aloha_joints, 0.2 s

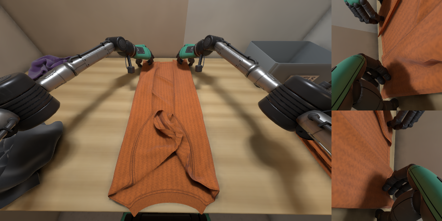R joints 93 17 -66 42 81 -40 -64, 829 -114 17, 57 -14 -81, 38 92 10, 36, tips 15 21 124, 21 72 125, 4 72 125, -12 73 122, -28 75 109. L joints 96 22 -76 48 87 -37 -59, 819 120 17, 57 15 -81, -38 92 -10, 36, tips 15 -21 125, 21 -72 125, 4 -72 125, -12 -73 121, -27 -75 109. Torso joints 124. Base. Head 0 34. Camera 212 0 348, 62 0 -78, 0 -100 0
[1.676, 0.389, -1.334, 0.845, 1.514, -0.643, -1.024, 0.38, 0.015, -0.021, 0.125, 0.021, -0.072, 0.125, 0.004, -0.072, 0.125, -0.012, -0.073, 0.121, -0.027, -0.075, 0.109, 1.625, 0.300, -1.153, 0.729, 1.422, -0.700, -1.114, 0.38, 0.015, 0.021, 0.124, 0.021, 0.072, 0.125, 0.004, 0.072, 0.125, -0.012, 0.073, 0.122, -0.028, 0.075, 0.109, 0.124, 0.000, 0.000, 0.000, 0.000, 0.602]

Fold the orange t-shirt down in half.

[1.675, 0.381, -1.331, 0.832, 1.518, -0.645, -1.034, 0.37, 0.015, -0.022, 0.125, 0.021, -0.071, 0.125, 0.004, -0.071, 0.125, -0.012, -0.072, 0.121, -0.027, -0.074, 0.109, 1.624, 0.293, -1.153, 0.717, 1.424, -0.699, -1.120, 0.36, 0.015, 0.023, 0.124, 0.021, 0.071, 0.125, 0.004, 0.071, 0.125, -0.012, 0.071, 0.122, -0.028, 0.074, 0.109, 0.124, 0.000, 0.000, 0.000, 0.003, 0.601]
